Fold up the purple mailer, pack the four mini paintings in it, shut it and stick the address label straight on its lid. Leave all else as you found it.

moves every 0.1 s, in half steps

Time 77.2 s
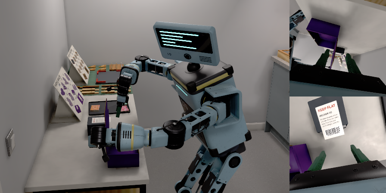C522 R456718720476597498493501600080e493659795 L451702595496564577400502494052e529669560

R435500612e553506555
R435500612501502502500e547506544
R434500610e539504533
R434502610
R432500611
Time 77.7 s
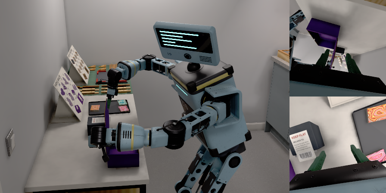C522 R435718754476597498494501600080e505660806 L451702595496564577400502494052e530669560

R435500612
R435500612
R435500609
R434500610503502500500e482496486
R434504607e473496478
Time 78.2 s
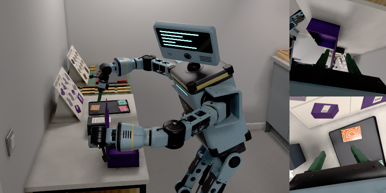C522 R417718785476597498495500600080e505661807 L451702595496564576400502494052e530669561

R437512605e465502471
R453548580
R472590542
R488580517
R497534502
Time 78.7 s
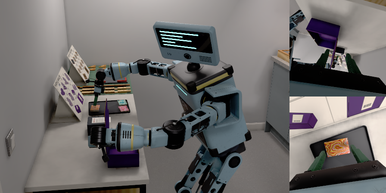C522 R408733800476597498495500600080e498666800 L450702595496564576400502494052e529669560

hold
hold
hold
hold
R500502500500500500529
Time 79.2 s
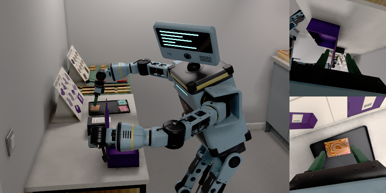C522 R408733799476597499495500600080e498667800 L451702595496564577400502494052e529669561

R500500500
hold
R499498498
hold
hold
R500508500
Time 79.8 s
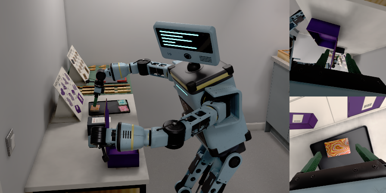C522 R408733799476597499495500600109e498667800 L451702595496564577400502494052e529669561

R498528497500502500500
R496544495500504500500
R498542497
R500532500
R500516500
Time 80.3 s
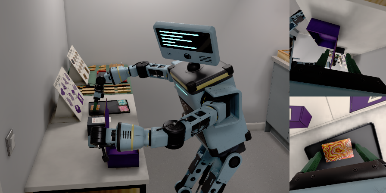C522 R407742799476597499497500600109e496670798 L451702595496564577400502494052e529669561

hold
hold
R502500499500500500471
hold
hold
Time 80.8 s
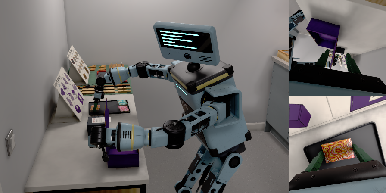C522 R407743798476597499497500600089e496671798 L451702595496564577400502494052e529669561

hold
hold
hold
R500446500
R501396494500496500500e514454517
R515384473500488500500
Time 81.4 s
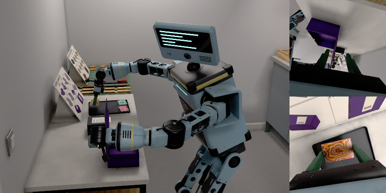C522 R407731798475597499495500600089e498666800 L451702595496564577400502494052e529669561

R531408445499478498500
R549446419499468498500
R558482399500460500500
R564498390500458500500
R567500387499458498500e518496514
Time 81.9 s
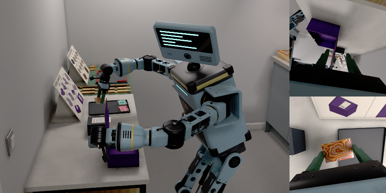C522 R421718775477597492465499594089e506662807 L451702595496564577400502494052e529669561

R568502389499458498500e506494505
R567500387499458498500
R567500387499456498500
R567502387499456498500
R567502387499458498500
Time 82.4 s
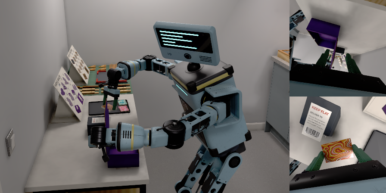C522 R442718742483597483428499569089e506661807 L451702595496564577400502494052e529669561

R567500387499458498500e469494476
R568500389499458498500e464490470
R566500390500458500500e459494464
R565498391497458500500e454496450
R568502389499456498500e447498442
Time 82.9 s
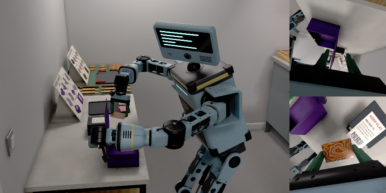C522 R460718712491597478407500535089e495660797 L451702595496564577400502494052e529669561

R564500387500458500500e443496430
R560502388500460500500e442498419
R539498384497466500500e444496405
R518502380499474498500e445500391
R500502376500480500500e452502383
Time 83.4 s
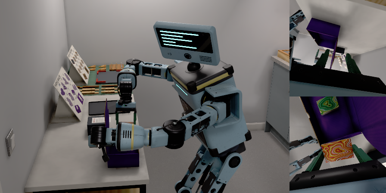C522 R471719679499597477400500504089e479659772 L451702595496564576400502494052e529669561

R488506377498482501500e463506384
R485532390498486501500e475520393
R487562411498490501500e486536410
R492594451498494501500e494552444
R496610485e500558477
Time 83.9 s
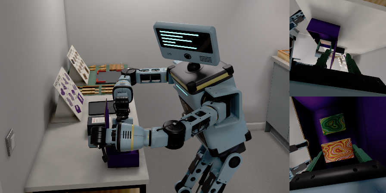C522 R469734656502597476400500493089e473666746 L451702595496564577400502494052e529669561

R498584501e504544495
R498544504500500500500
R497516502
R501508502
hold
hold
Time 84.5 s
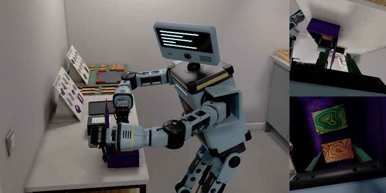C522 R469743656501597476400500493089e474673745 L451702595496564577400502494052e529669561

R500500500500500500500
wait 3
R498500501500500500510
R500502503500500500509
hold
hold
